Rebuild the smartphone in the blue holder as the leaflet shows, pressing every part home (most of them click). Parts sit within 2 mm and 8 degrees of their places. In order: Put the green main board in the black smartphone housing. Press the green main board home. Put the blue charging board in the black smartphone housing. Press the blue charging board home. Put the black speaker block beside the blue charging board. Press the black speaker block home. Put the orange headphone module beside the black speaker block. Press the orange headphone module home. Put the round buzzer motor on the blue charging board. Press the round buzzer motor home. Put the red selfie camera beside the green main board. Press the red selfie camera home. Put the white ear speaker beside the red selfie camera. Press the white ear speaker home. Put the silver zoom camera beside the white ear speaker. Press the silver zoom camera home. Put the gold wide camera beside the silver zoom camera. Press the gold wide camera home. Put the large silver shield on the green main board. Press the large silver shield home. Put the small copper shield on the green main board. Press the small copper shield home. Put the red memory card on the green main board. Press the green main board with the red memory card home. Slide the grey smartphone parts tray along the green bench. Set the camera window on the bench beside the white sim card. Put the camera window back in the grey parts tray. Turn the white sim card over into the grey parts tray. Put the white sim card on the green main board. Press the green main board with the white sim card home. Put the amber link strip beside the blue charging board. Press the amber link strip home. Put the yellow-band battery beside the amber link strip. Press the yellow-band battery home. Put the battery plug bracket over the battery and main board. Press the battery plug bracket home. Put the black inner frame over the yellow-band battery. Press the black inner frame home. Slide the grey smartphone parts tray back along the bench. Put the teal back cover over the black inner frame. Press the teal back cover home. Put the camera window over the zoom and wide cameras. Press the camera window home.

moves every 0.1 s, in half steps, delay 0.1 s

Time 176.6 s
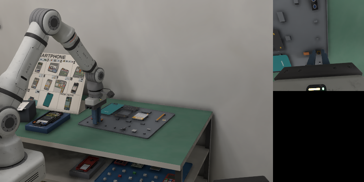C518 R456677681499600500453500412018e417552630

hold
R499500498500500500497
hold
R500500500500500500497
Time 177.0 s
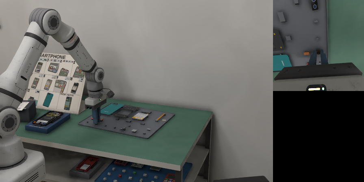C518 R456677681500600500453500412013e417551630

hold
hold
R500500500500500500496
R500500500500500500508
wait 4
R500486500
R498470501
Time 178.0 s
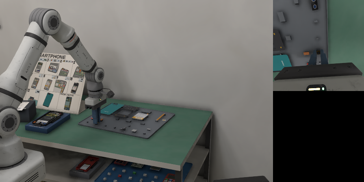C518 R456676682500600500453500412012e416551629

R492456502
R481450507502498499500
R450458518505496497500
R418472531510496497500
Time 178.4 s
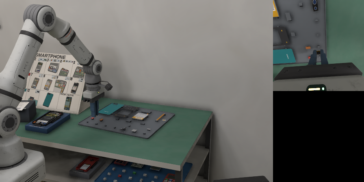C518 R453667683501600502454502411012e413547626

R403488538511494495500
R400496540511494495500
R398500541512494497500
R397498539512494497500
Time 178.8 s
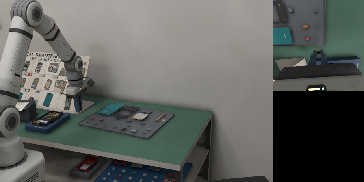C518 R432665691504599509458510410012e401543624

R397500539511496495500
R400500540511496495500
R407504536511494495500
R421510532510494497500
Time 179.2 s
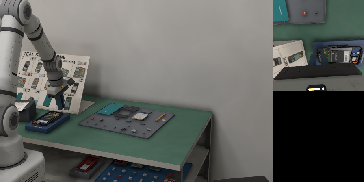C518 R407665700508598519462521410012e389541625

R447520521506498499500
R474528511
R490524503503498501500
R497516499
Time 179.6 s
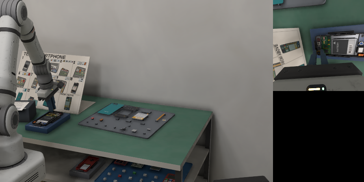C518 R400670703509597522464524410012e386543629

R500508500
hold
hold
hold
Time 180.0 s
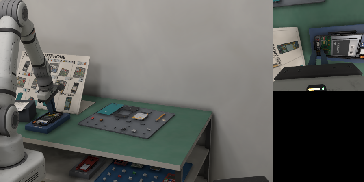C518 R400671704509597523464524410012e387544630

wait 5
R500502500
hold
hold
R500500500500500500510
R500500500500500500504
hold
hold
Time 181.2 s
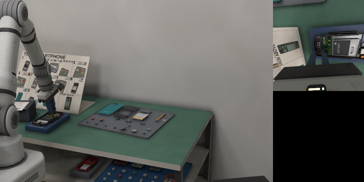C518 R400671704509597523464525410020e387544630

R499500498
R499494498
R499488498
R500490500
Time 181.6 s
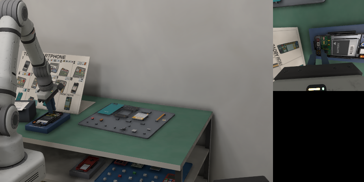C518 R400671703509597523464524410016e386543630

hold
hold
hold
R500498500495500503493
R498496501489500505500
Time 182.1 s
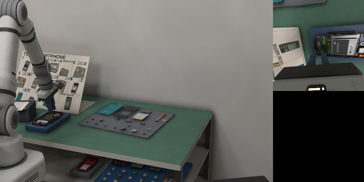C518 R400670703509597523464524410016e386543629

R498498501478498506495
R496502500471496510497
R496504500474498511497
R497504499481498507500
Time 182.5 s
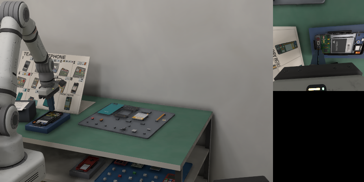C518 R399669704503600508465509407002e388546633

R499504498
R500506500
R500508500
R500508500
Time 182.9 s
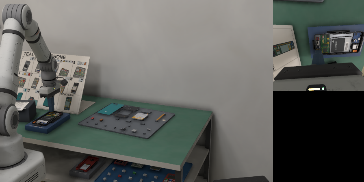C518 R399670704500600500465500406000e389548637

hold
hold
R502504499500502500500
R501504497500504500500
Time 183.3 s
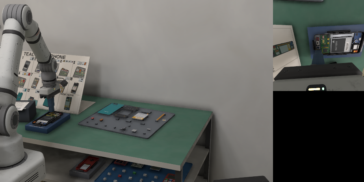C518 R399671704500600500465500406000e389548637

R501504497500504500500
R500504496500504500500
hold
hold
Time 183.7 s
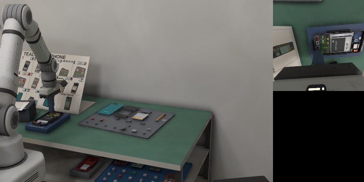C518 R399671703500600500463500407000e389548637

hold
R502500499
R500494500
R497486499
R492484502
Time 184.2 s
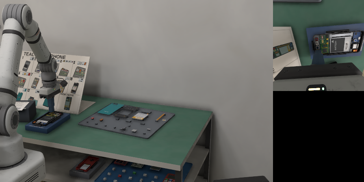C518 R399671703500600500463500407000e389548637

R487486506
R489492505
hold
hold
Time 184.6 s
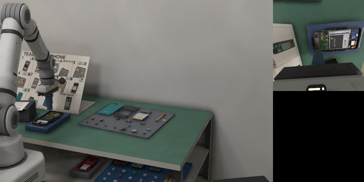C518 R397668704500600500463500407000e387547636

hold
hold
R508500498
R516500495
R512506497
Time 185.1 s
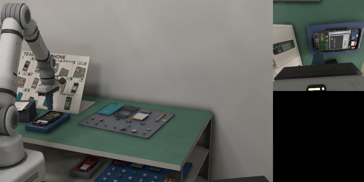C518 R398668703500600500463500407000e388547636

R504510500
R500512500
R501512497
R499512498
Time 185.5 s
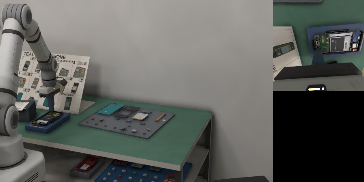C518 R399671703500600500463500407000e389548637

R500510500
hold
hold
R500492500
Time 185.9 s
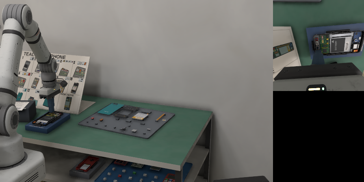C518 R399671703500600500463500407000e389548637

R502478499
R508470498
R520472490499500498528
R547480481498502497500
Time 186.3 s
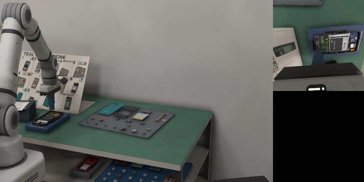C518 R400667703500600500463500407000e389547635

R574488467497502495500
R590494459497502495500
R593498457497502495500
R594500459496502493500
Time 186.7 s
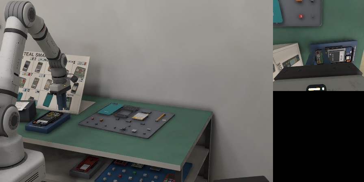C518 R416665695503600498461500408027e393545630

R594500459496504493500
R594500459498504492500
R593500457498502492500
R593500457496502493500
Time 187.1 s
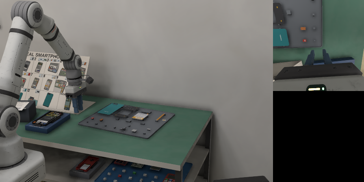C518 R439665685508600496459500409028e403544626

R594500459495502491500
R594500459497504490500
R594498459498504492500
R594498459498502492500
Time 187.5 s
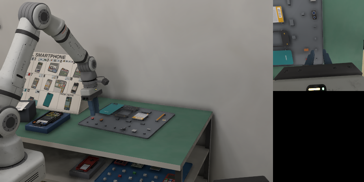C518 R460665676513599493457499410028e411546624

R594500459498502492500
R594500459498502492500
R595500461496502493500
R595502461496502493500
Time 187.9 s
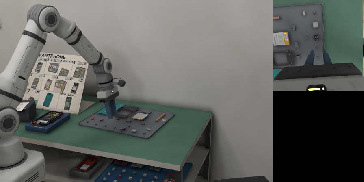C518 R478665668517598491456500410028e417547622

R591504461498502492500
R579510464498504492500
R563516473499502494500
R537528484
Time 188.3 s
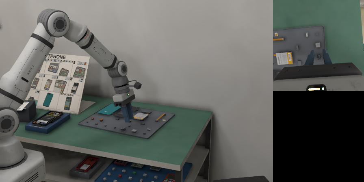C518 R496666660522597488453500412028e426551620

R515536493
R502530499499500498500
R500518500
R500508500
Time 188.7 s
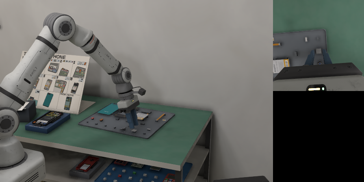C518 R500673659523597488454500411028e431555622

R500504500
R500500500
hold
hold
hold
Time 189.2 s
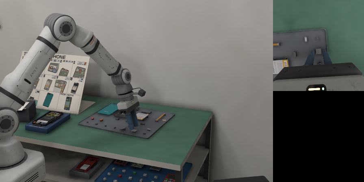C518 R500674658523597488454500411028e432556622

hold
R500508500
R500516500
R500516500
R500508500
R500504500
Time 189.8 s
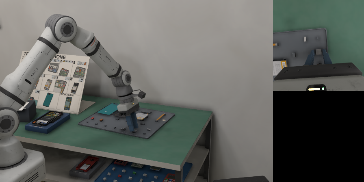C518 R500676659523597488454500411028e433557623

hold
R500500500500500500497
R499500498500500500496
hold
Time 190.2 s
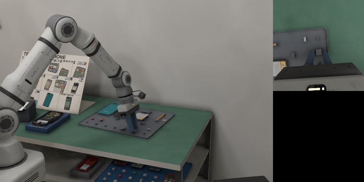C518 R500677659523597488454500411028e433557623

R500500500500500500497
hold
R500498500500500500497
hold
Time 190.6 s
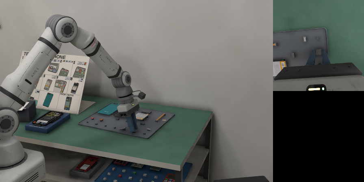C518 R500677659523597488454500411019e433557623

hold
hold
hold
R500486500
R498472501
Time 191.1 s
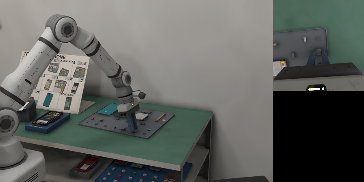C518 R500676658523597488454500411019e433557623

R492456502
R481450507
R450458518
R420474530500498500500
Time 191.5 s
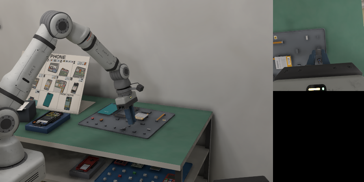C518 R495666661523597488454500411019e426551621

R401488537
R396496537500498500500
R395498538500496500500
R396500540
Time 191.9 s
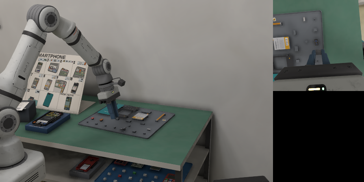C518 R475665668524596488455500411019e417547622

R396500540501498502500
R396500540499496503500
R395500538
R395500538501498502500
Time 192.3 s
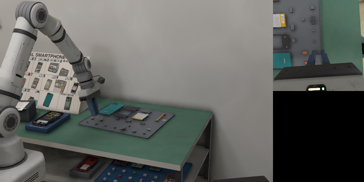C518 R453665677524596489458500409019e406544624

R397500539501496502500
R397500539
R396500540500498500500
R396500540500496500500
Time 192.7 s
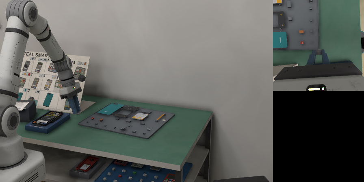C518 R427665686524596489460500409019e394543628

R396500540
R397502539499498503500
R405506537499498503500
R419510533501498502500
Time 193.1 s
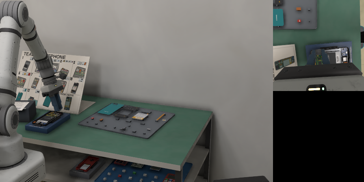C518 R407665693524596490461500408019e387544631

R445518522501498502500
R471526510
R491526505
R498518501
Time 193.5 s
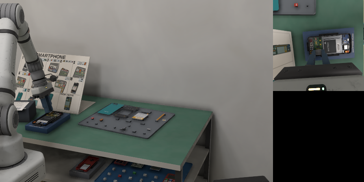C518 R397669697524597490462500407019e381547636

hold
R500502500
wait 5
R500500500
hold
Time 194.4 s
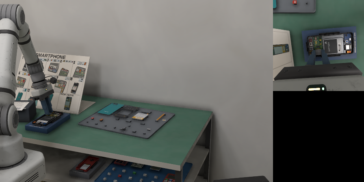C518 R397671697524597490462500407019e382548638

R500502500
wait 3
R500500500500500500504
hold
R500498500
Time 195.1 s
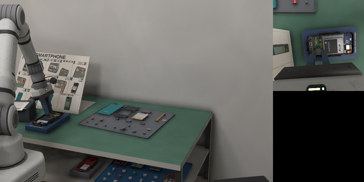C518 R397671698524597490462500407019e381548638

R500494500
R500492500
hold
hold
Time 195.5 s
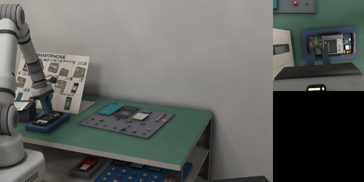C518 R397670698524597490462500407023e381548637

hold
R510500497500498500493
R515500493
R511502495
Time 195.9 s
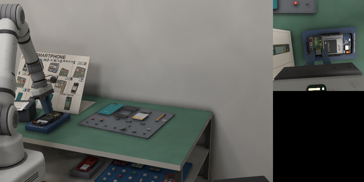C518 R398670697524597490463500407019e382548637

R503506498500500500493
R500508500
R500506500
R500508500
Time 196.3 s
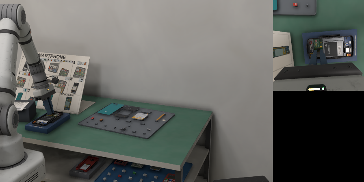C518 R399671697524597490463500407009e382548637

R500512500
R500514500
R500516500
hold
hold
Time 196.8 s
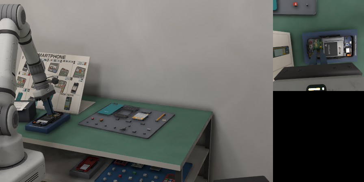C518 R399671697524597491463500407009e382548638

R500502500
R500488500
R502474499500502500500
R506466499503506501500
R525474499507520500500
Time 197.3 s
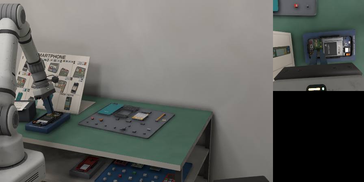C518 R399669697524597490463500407009e382547636

R550484498510536501510
R572492496514554503500
R586496495516564504500
R590498494516568504500
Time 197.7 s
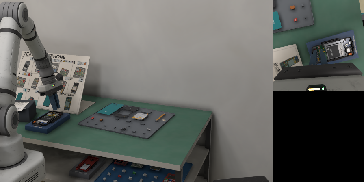C518 R409665696520598492440505420014e387545633

R590500494516570507500
R590500494515570505500
R592500493513570506500
R590500494511570507500
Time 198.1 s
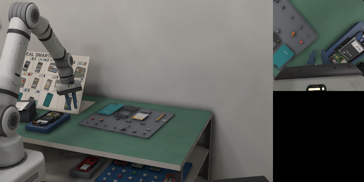C518 R431665695511599495406509468019e401547631

R590500494509570506500
R588502495507570508500
R586504495507566508500
R571512494506556506500
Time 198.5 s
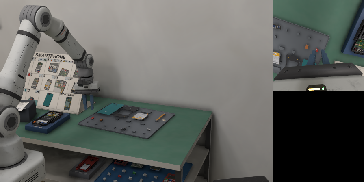C518 R448665694504600498401504515019e409549631

R553520496503542505500
R529532498502524503500
R512538500
R502532499
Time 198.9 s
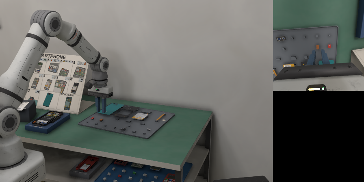C518 R461669693499600500411499546019e418554633

R500520500
R500510500
hold
hold
